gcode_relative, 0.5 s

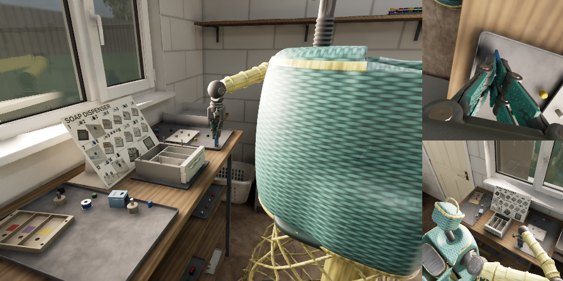R 527 -275 963, 0 0 -100, 97 23 0, 4. Base. Camera -56 735 1397, 48 -79 -37, -85 -52 -1

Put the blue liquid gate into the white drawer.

G91 G1 X-6.7 Y79.8 Z65.0 A0.0 B0.2 C-0.3 S0.0
